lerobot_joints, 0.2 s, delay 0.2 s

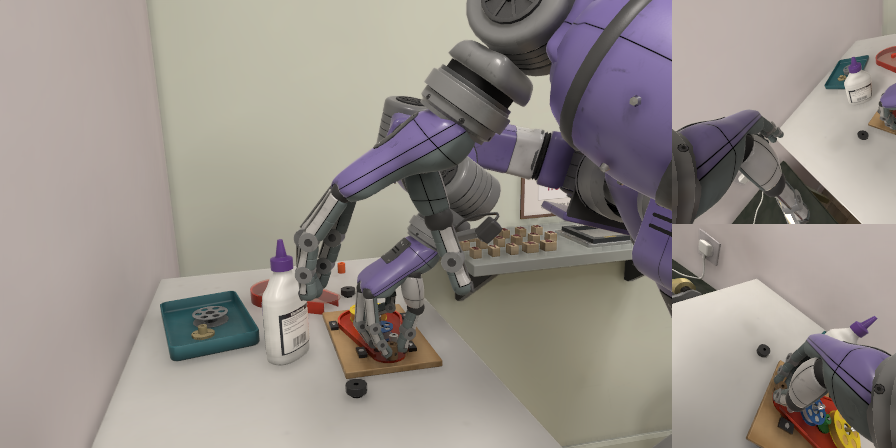R joints 138 19 -101 125 -118 82 -79, 437 47 936, 0 0 -100, 99 17 0, 7, tips 15 34 124, 24 56 125, 6 56 125, -10 40 60. L joints -43 105 112 118 91 -89 32, 458 285 1108, 0 0 -100, -98 20 0, 96, tips 15 12 123, 21 -106 124, 4 -106 125, -13 -107 122. Torso joints 348. Base. Camera 491 721 1261, 1 -97 -23, -100 0 -5
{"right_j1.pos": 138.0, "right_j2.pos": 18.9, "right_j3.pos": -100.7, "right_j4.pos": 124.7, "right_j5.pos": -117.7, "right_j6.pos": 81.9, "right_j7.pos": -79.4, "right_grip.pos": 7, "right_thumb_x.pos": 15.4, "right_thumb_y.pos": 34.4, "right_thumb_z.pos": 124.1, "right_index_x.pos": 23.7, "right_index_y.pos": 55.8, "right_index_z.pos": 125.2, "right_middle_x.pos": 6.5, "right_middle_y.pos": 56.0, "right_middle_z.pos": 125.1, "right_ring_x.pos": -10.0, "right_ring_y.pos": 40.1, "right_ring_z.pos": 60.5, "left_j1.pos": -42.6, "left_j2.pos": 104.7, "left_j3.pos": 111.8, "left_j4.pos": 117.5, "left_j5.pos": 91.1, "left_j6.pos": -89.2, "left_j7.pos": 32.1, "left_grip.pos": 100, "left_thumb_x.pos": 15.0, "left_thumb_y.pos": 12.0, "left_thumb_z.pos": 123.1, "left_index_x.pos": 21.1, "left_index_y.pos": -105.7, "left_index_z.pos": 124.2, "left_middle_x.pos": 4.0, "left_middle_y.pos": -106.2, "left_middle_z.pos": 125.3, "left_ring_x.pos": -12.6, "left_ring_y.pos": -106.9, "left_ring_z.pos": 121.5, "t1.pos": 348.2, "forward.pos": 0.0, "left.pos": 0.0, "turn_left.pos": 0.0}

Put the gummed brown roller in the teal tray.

{"right_j1.pos": 140.3, "right_j2.pos": 19.4, "right_j3.pos": -98.1, "right_j4.pos": 124.5, "right_j5.pos": -114.0, "right_j6.pos": 82.9, "right_j7.pos": -81.1, "right_grip.pos": 0, "right_thumb_x.pos": 17.1, "right_thumb_y.pos": 55.3, "right_thumb_z.pos": 116.1, "right_index_x.pos": 21.4, "right_index_y.pos": 44.6, "right_index_z.pos": 120.8, "right_middle_x.pos": 5.5, "right_middle_y.pos": 44.3, "right_middle_z.pos": 119.2, "right_ring_x.pos": -10.0, "right_ring_y.pos": 40.6, "right_ring_z.pos": 57.8, "left_j1.pos": -42.5, "left_j2.pos": 104.7, "left_j3.pos": 111.8, "left_j4.pos": 117.6, "left_j5.pos": 91.1, "left_j6.pos": -89.2, "left_j7.pos": 32.1, "left_grip.pos": 100, "left_thumb_x.pos": 15.0, "left_thumb_y.pos": 12.0, "left_thumb_z.pos": 123.1, "left_index_x.pos": 21.1, "left_index_y.pos": -105.7, "left_index_z.pos": 124.2, "left_middle_x.pos": 4.0, "left_middle_y.pos": -106.2, "left_middle_z.pos": 125.3, "left_ring_x.pos": -12.6, "left_ring_y.pos": -106.9, "left_ring_z.pos": 121.5, "t1.pos": 348.3, "forward.pos": -0.1, "left.pos": -0.1, "turn_left.pos": 0.0}
